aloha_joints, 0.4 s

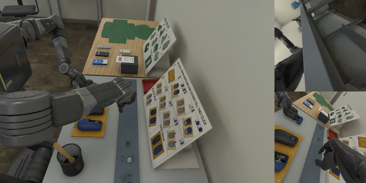R joints 111 23 -121 87 132 -35 -38, 512 -5 903, 0 1 -100, 21 98 1, 11, tips 15 28 124, 15 65 125, 6 44 75, -10 40 66, -21 39 60. L joints 18 78 -75 128 -88 -38 53, 364 228 814, 98 5 -21, -6 100 -3, 0, tips 15 -41 125, 16 -55 126, 7 -43 69, -10 -41 61, -21 -41 55. Torso joints 250. Base. Camera 525 -576 1493, 6 76 -65, 100 -2 7
[0.320, 1.366, -1.301, 2.242, -1.542, -0.657, 0.931, 0.00, 0.015, -0.041, 0.125, 0.016, -0.055, 0.126, 0.007, -0.043, 0.069, -0.010, -0.041, 0.061, -0.021, -0.041, 0.055, 1.944, 0.404, -2.111, 1.518, 2.304, -0.604, -0.661, 0.11, 0.015, 0.028, 0.124, 0.015, 0.065, 0.125, 0.006, 0.044, 0.075, -0.010, 0.040, 0.066, -0.021, 0.039, 0.060, 0.250, 0.000, 0.000, 0.000]

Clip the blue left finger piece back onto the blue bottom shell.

[0.318, 1.361, -1.302, 2.235, -1.548, -0.657, 0.936, 0.00, 0.015, -0.043, 0.124, 0.016, -0.053, 0.125, 0.007, -0.043, 0.069, -0.010, -0.041, 0.061, -0.021, -0.040, 0.054, 1.944, 0.404, -2.111, 1.518, 2.304, -0.604, -0.661, 0.12, 0.014, 0.028, 0.124, 0.015, 0.065, 0.126, 0.006, 0.044, 0.075, -0.010, 0.040, 0.066, -0.021, 0.039, 0.059, 0.250, 0.000, 0.000, 0.000]
